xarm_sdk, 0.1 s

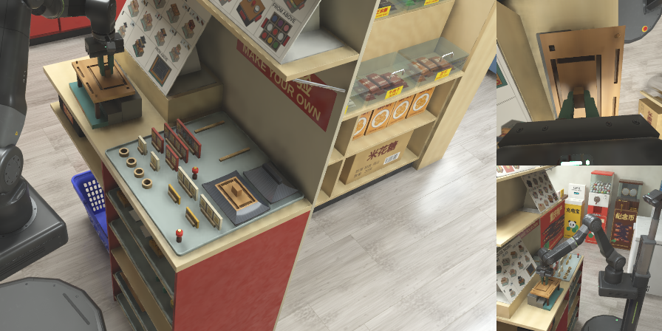R 568 263 127, 0 0 -100, -97 26 0, 17. Base. Camera -240 -1009 1179, 57 44 -69, 70 -70 12
arm.set_servo_cartesian([567.7, 262.6, 126.7, -179.9, 0.2, -105.1])
arm.set_gripper_position(134)
base.move(0.0, 0.0, 0.0)

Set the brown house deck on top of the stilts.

arm.set_servo_cartesian([567.6, 262.7, 117.6, -180.0, 0.1, -105.2])
arm.set_gripper_position(1)
